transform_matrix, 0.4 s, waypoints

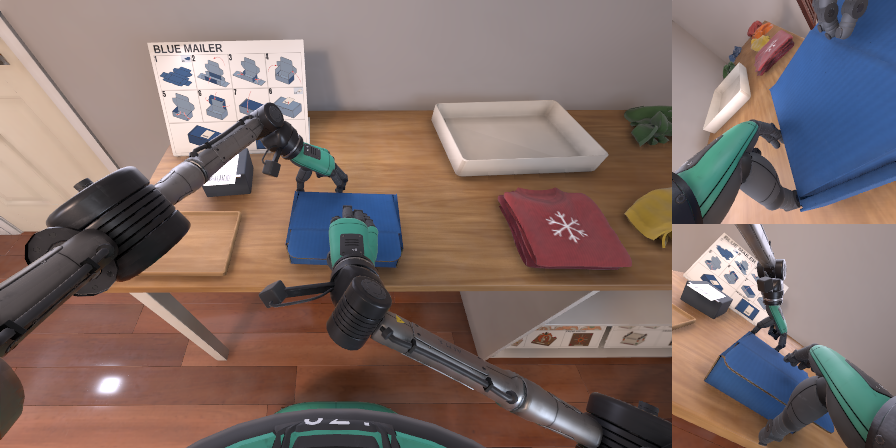R 398 -8 132, 40 2 -92, 92 -1 40, 96, tips 15 -12 123, 22 104 125, 4 106 125, -12 107 121, -28 105 102. L 608 38 66, 7 1 -100, -5 100 1, 73, tips 15 -3 124, 23 -91 125, 6 -91 125, -10 -41 66, -21 -39 60. Base. Head 0 49. Camera 102 0 585, 61 0 -79, 0 -100 0
right matrix: 0.006 0.917 0.399 0.398 1.000 -0.014 0.017 -0.008 0.021 0.399 -0.917 0.132; gripper: 0.096; thumb: 0.015 -0.012 0.123; index: 0.022 0.104 0.125; middle: 0.004 0.106 0.125; ring: -0.012 0.107 0.121; little: -0.028 0.105 0.102
left matrix: -0.996 -0.053 0.068 0.608 -0.052 0.999 0.014 0.038 -0.068 0.011 -0.998 0.066; gripper: 0.073; thumb: 0.015 -0.003 0.124; index: 0.023 -0.091 0.125; middle: 0.006 -0.091 0.125; ring: -0.010 -0.041 0.066; little: -0.021 -0.039 0.060
base: 0.000 0.000 0.000
head: 0.000 0.852

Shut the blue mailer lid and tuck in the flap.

right matrix: 0.007 0.910 0.414 0.427 1.000 -0.015 0.017 -0.011 0.022 0.414 -0.910 0.144; thumb: 0.015 -0.013 0.123; index: 0.022 0.105 0.125
left matrix: -0.996 -0.053 0.068 0.608 -0.053 0.999 0.014 0.039 -0.068 0.011 -0.998 0.066; index: 0.023 -0.090 0.125; middle: 0.006 -0.090 0.125
head: -0.001 0.849
